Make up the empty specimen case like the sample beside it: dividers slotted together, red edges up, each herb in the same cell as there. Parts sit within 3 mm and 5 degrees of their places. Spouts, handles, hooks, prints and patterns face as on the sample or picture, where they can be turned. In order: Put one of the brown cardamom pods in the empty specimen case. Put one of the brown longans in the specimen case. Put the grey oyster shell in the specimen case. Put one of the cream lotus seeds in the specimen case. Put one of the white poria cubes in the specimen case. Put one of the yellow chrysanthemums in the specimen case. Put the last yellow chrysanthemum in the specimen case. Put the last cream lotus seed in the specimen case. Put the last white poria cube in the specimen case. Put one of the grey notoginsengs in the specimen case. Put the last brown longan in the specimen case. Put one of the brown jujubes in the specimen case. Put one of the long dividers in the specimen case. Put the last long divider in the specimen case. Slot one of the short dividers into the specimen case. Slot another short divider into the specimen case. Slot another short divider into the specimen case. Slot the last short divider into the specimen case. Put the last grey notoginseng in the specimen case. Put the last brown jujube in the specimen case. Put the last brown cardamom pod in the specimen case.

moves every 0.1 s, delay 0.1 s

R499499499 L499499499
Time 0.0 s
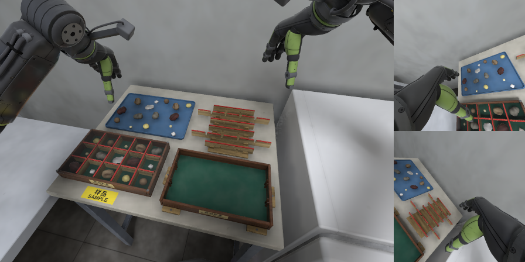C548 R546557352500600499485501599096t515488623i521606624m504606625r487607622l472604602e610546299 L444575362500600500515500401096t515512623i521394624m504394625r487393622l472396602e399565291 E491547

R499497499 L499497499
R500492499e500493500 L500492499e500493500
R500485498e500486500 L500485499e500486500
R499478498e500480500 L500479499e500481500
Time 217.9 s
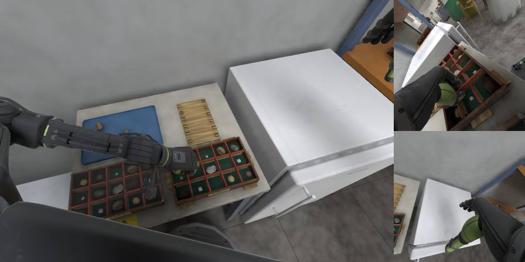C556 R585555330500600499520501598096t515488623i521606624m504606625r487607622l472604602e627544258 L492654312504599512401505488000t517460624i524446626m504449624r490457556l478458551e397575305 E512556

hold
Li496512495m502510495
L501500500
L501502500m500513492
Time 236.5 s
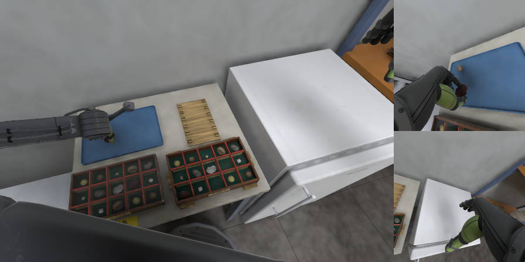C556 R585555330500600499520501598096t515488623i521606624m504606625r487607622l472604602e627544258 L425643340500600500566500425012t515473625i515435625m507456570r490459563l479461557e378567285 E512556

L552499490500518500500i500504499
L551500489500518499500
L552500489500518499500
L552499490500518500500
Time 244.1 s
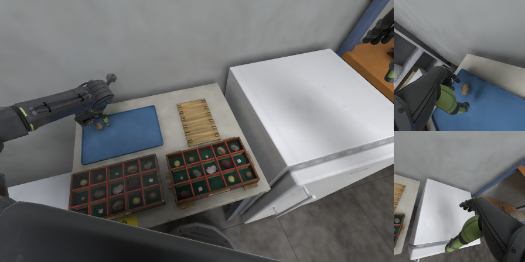C556 R585555330500600499520501598096t515488623i521606624m504606625r487607622l472604602e627544258 L401653364501600500598499482037t515489624i515418625m507456574r490460566l478461560e390577296 E512556

hold
hold
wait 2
L502499499
L502498498
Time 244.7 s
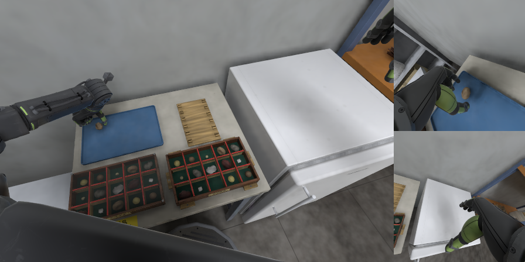C556 R585555330500600499520501598096t515488623i521606624m504606625r487607622l472604602e627544258 L400653365500600500599500484037t515489624i515418625m507456574r490460566l478461560e390577297 E512556

hold
hold
hold
L500499500499507501500t500497500i500503500e499496501
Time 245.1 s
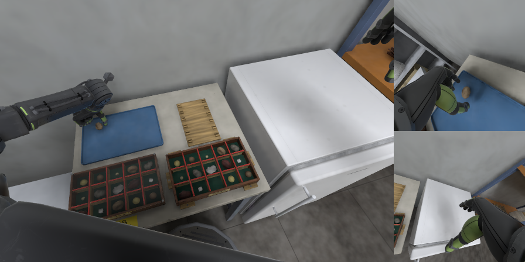C556 R585555330500600499520501598096t515488623i521606624m504606625r487607622l472604602e627544258 L400653364500600500599500484037t515489624i515418625m507456574r490460566l478461560e390577297 E512556

L501499500499514502500t500492500i500508500m500500498r500499498l501500498
L501498500499517503500t500497500i500502500m499500500r499500500l501500500
L500499499499518504500t500502500i500498500
L500499499499518504500i500496500m500500501r500500501l500500501
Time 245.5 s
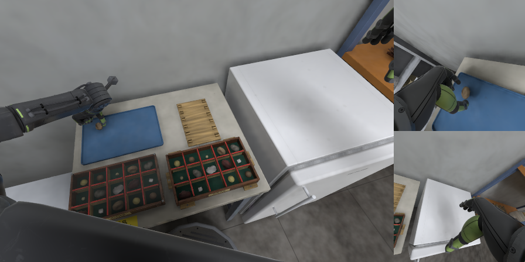C556 R585555330500600499520501598096t515488623i521606624m504606625r487607622l472604602e627544258 L400653365496600499594503465031t515485624i515422625m506456574r490460565l479461559e388575295 E512556

L501499499499518503500
L501499499499518503500
L501499499499518503500
L500499498499519504500
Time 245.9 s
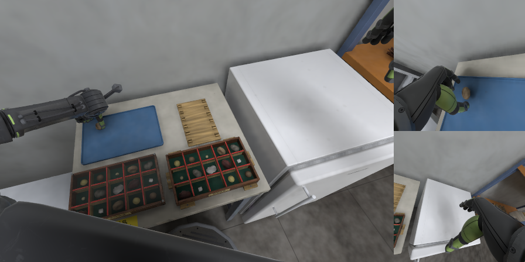C556 R585555330500600499520501598096t515488623i521606624m504606625r487607622l472604602e627544258 L400653365491600499580507441035t515488624i515419625m506456574r490460566l479461559e385574292 E512556

L501499498499519504500
L501498499499518503500
L501498499499518503500
L500499499499518503500
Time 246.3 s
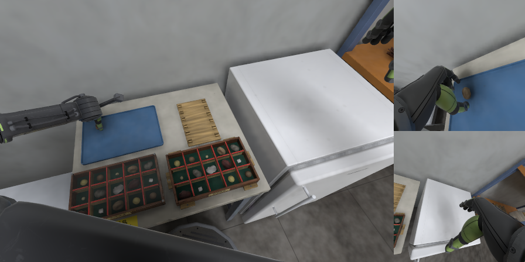C556 R585555330500600499520501598096t515488623i521606624m504606625r487607622l472604602e627544258 L400653365486599501560509421035t515488624i515419625m506456574r490460566l479461559e382571289 E512556

L501499499499518503500
L500499498499518503500
L501499498499518503500
L501499499499518503500e495491495
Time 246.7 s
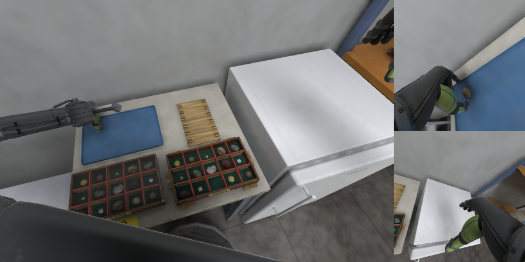C556 R585555330500600499520501598096t515488623i521606624m504606625r487607622l472604602e627544258 L400653364481598503536510407035t515488624i515419625m506456574r490460566l479461559e379569286 E512556

L501499499499519503500
L500498499499519503500
L500499498499518504500
L500499498500518504500
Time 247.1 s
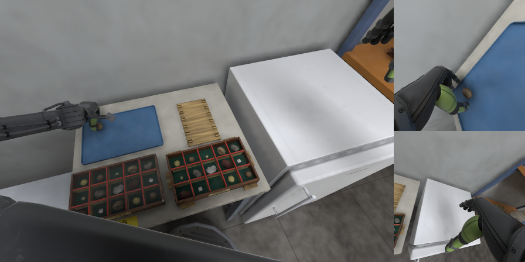C556 R585555330500600499520501598096t515488623i521606624m504606625r487607622l472604602e627544258 L400653365478597508508510401035t515488624i515419625m506456574r490460566l479461559e377565283 E512556

L501499499499518503500
L500498499499518503500
L500498499499518503500
L500499498499518503500
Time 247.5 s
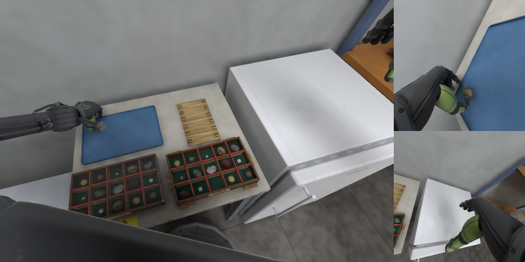C556 R585555330500600499520501598096t515488623i521606624m504606625r487607622l472604602e627544258 L400653365475596513480508402035t515488624i515419625m506456574r490460566l479461559e376563281 E512556

L500498499499518503500
L501499498499518503500
L501499498499518503500
L501499498499519503500
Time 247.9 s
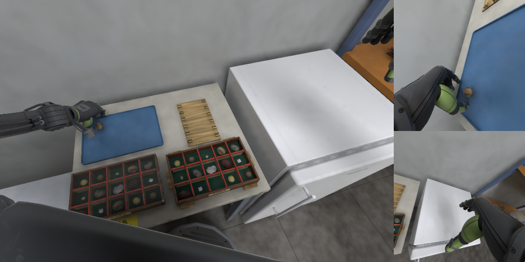C556 R585555330500600499520501598096t515488623i521606624m504606625r487607622l472604602e627544258 L400653364475595518454505411035t515488624i515419625m506456574r490460566l479461559e375561280 E512556

L500499499499518503500
L501499499499513503500e503489510
L501499499500509502500
L504500499500507501500
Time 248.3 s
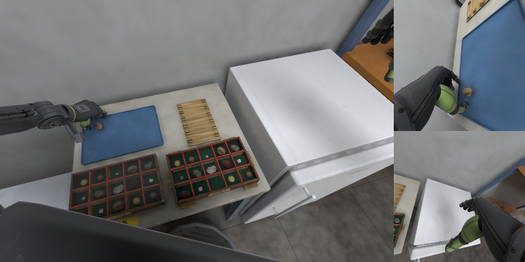C556 R585555330500600499520501598096t515488623i521606624m504606625r487607622l472604602e627544258 L401653365475594523435501424035t515488624i515419625m506456574r490460566l479461559e375558282 E512556

L504502498499507501500e507485517
L500499498500506501500e509479520
L496496499
hold
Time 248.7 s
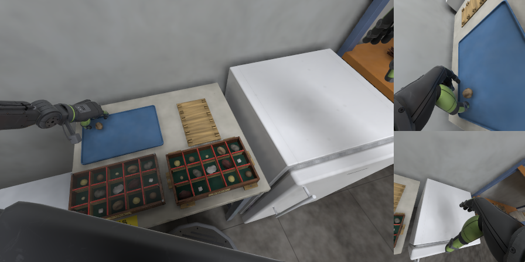C556 R585555330500600499520501598096t515488623i521606624m504606625r487607622l472604602e627544258 L401653365476594525428501430036t515488624i515419625m506456574r490460566l479461559e378552288 E512556

hold
hold
hold
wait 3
L500499498
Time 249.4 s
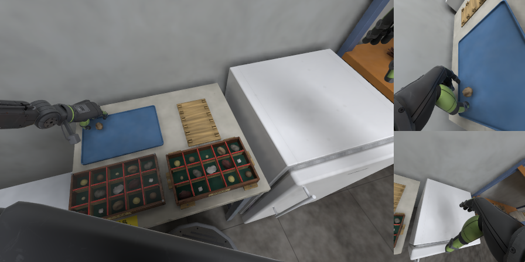C556 R585555330500600499520501598096t515488623i521606624m504606625r487607622l472604602e627544258 L400653365476594525428500430036t515488624i515419625m506456574r490460566l479461559e378551289 E512556

Le499502499
hold
hold
hold
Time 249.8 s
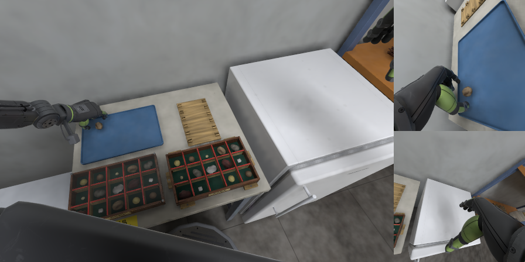C556 R585554330500600499520501598096t515488623i521606624m504606625r487607622l472604602e627543258 L400653364476594525428500430036t515488624i515419625m506456574r490460566l479461559e378550288 E512556

hold
Le501500501
Le501501501
Le499502499
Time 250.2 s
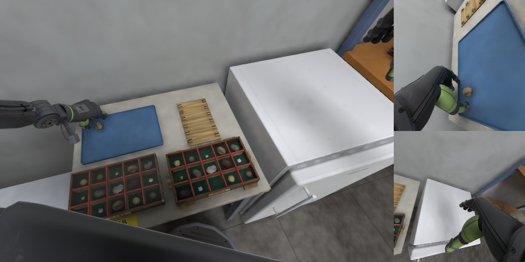C556 R585554330500600499520501598096t515488623i521606624m504606625r487607622l472604602e627543258 L400653364476594525428500430036t515488624i515419625m506456574r490460566l479461559e378550288 E512556

Le499503498
Le501500501
Le501500501
Le501500501
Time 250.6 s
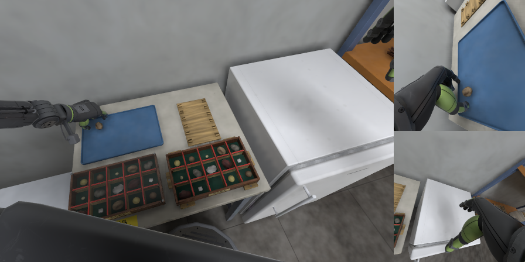C556 R585554330500600499520501598096t515488623i521606624m504606625r487607622l472604602e627544258 L400653364476594525428500430036t515488624i515419625m506456574r490460566l479461559e378551288 E512556

Le501500501
Le501500500
Le501501500
Le501502501
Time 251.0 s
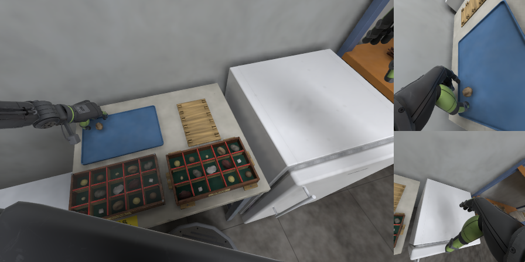C556 R585555330500600499520501598096t515488623i521606624m504606625r487607622l472604602e627544258 L400653364476594525428500430036t515488624i515419625m506456574r490460566l479461559e378551288 E512556

Re501500501 L501499499500501500500t500494500i500505500e499504497
Re501500500 L501501498500506500500e497511493
L500502498500513500500t500494500i500505500
L497504497499518500500t500494499i500506499m500500499
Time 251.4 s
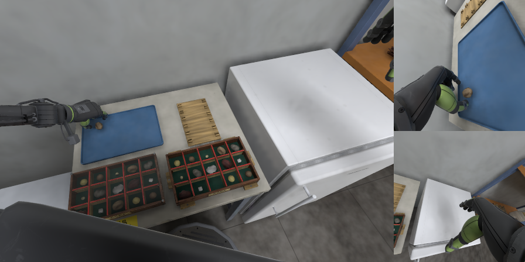C556 R585554330500600499520501598096t515488623i521606624m504606625r487607622l472604602e627543258 L401653365478594527426502432029t515483625i515423626m506456574r490460566l479461559e378552288 E512556

L493507494497521501500t500499500i500501500m499500500
L492510493497516502500t500494499i500507499m500500499l500500499
L498510496500507501500t500501500i500499500m500500501l500500501
L502509499l500500501
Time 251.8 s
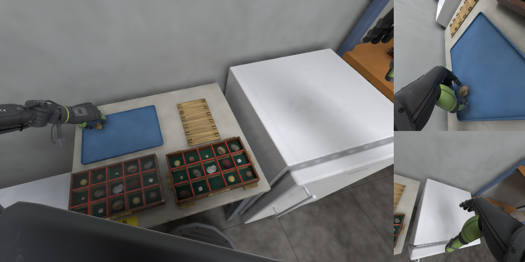C556 R585554330500600499520501598096t515488623i521606624m504606625r487607622l472604602e627543258 L400656364484594529413501450021t515478624i515429625m506456574r490460566l479461559e377559285 E512556

L501507499m500500501
L501503500
hold
Ll500500499
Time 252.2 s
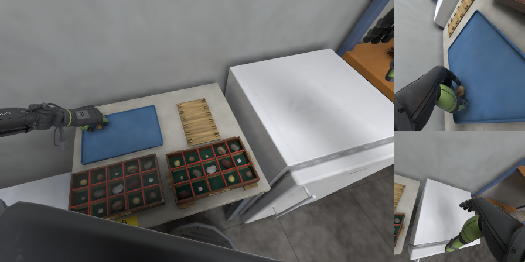C556 R585554330500600499520501598096t515488623i521606624m504606625r487607622l472604602e627543258 L400660364484594530413501451025t515481624i515426625m506456575r490460566l479461560e377562286 E512556

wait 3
Lt500495500i500504500
hold
Li500504500
Lt500497500i500504500
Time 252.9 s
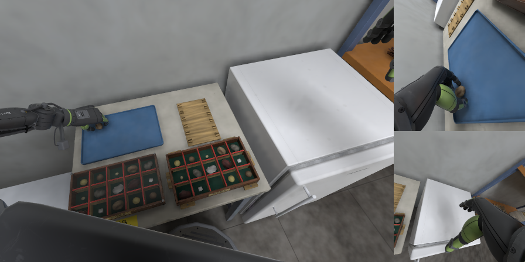C556 R585554330500600499520501598096t515488623i521606624m504606625r487607622l472604602e627543258 L400659364484594530413501451020t515477624i515428625m506456575r490460566l478461559e378562286 E512556

Lt500497500
L501499499t500497500i500504500
Lt500497500i500504500
Lt500497500
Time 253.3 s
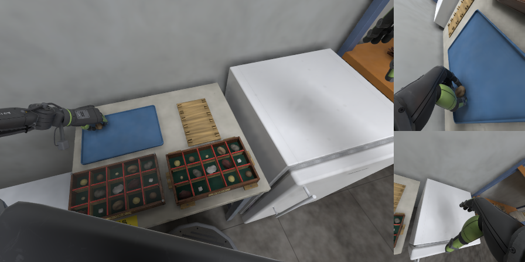C556 R585554330500600499520501598096t515488623i521606624m504606625r487607622l472604602e627543258 L400659364484594530413501451014t515474624i516432625m506456575r490460566l478461559e378562286 E512556

Lt500501500i500501500
Lt500498500i500502500m500500499r500500499
Lm500500497r500500498l501500498
Li500503499
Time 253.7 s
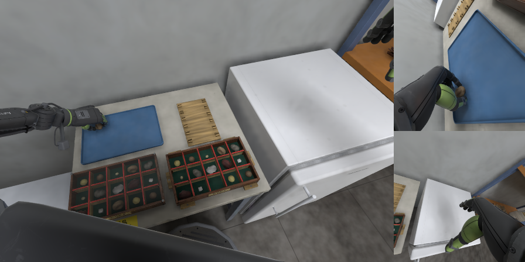C556 R585554330500600499520501598096t515488623i521606624m504606625r487607622l472604602e627543258 L400660364484594530413501451013t515474624i516434625m506457574r490460566l478461559e378562286 E512556

Lt500497499i500504499m500500497r500500498
hold
Lt500496499l500499499
L500494499
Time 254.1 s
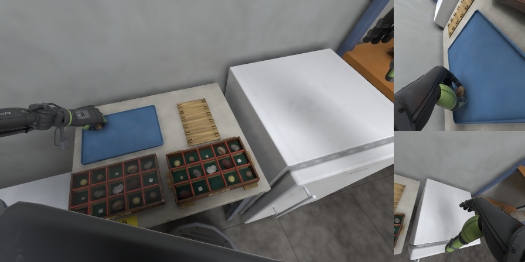C556 R585554330500600499520501598096t515488623i521606624m504606625r487607622l472604602e627543258 L400660364484594530413501451012t515473624i515435625m506456571r490460563l479461557e378562286 E512556

L500486499
L505475497499501500500
L514465492498505499500
L525465486497508499500
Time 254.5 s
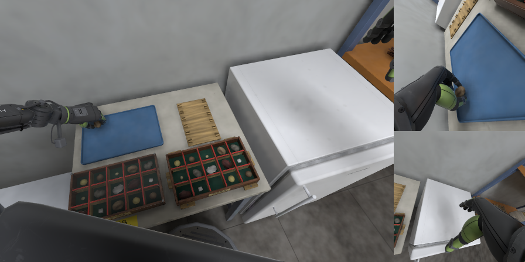C556 R585554330500600499520501598096t515488623i521606624m504606625r487607622l472604602e627543258 L401654364484594530412501452012t515473624i515435625m506456570r490460563l479460557e376558284 E512556

L538476479496510500500
L546487476496511500500
Re500499501 L550493475496512500500e501500502
L550497475496513500500e503503506
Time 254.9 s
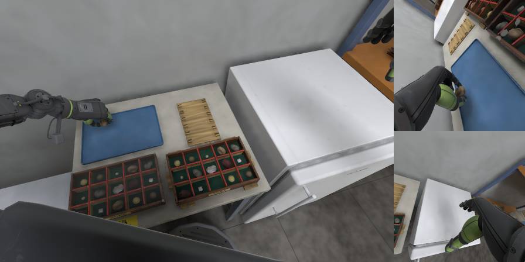C556 R585554330500600499520501598096t515488623i521606624m504606625r487607622l472604602e627543258 L416643356489596527406499465012t515472624i515435625m506456570r490460563l479460557e374552280 E512556

L550499474495512500500
L550498474495512500500
L549498474496512500500
L549499474496512500500e511502520
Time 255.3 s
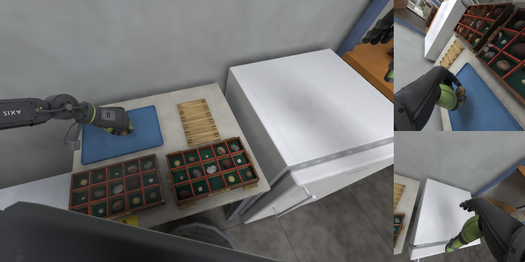C556 R585555330500600499520501598096t515488623i521606624m504606625r487607622l472604602e627543258 L437643345493597523402497483012t515472624i515435625m506456570r490460563l479460557e376553284 E512556

L549499474496512500500e514504523
L550499474495512500500
L549498475495512500500
L549499475496512500500
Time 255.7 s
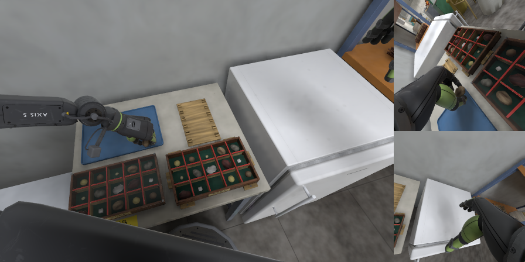C556 R585555330500600499520501598096t515488623i521606624m504606625r487607622l472604602e627543258 L459643334496598517400496501012t515472624i515435625m506456570r490460563l479460557e382554295 E512556

L549499474496512499500
L549499474496512499500e534502533
L550499474496513500500
L549499475496512500500
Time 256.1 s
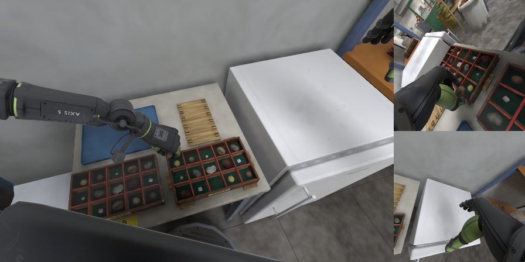C556 R585555330500600499520501598096t515488623i521606624m504606625r487607622l472604602e627543258 L480643322499599511402497519012t515472624i515435625m506456570r490460563l479460557e394555308 E512556

L548499475496512500500
L549501475496512499500
L548505475495512499500e551512521
L542512478496511500500e548517515
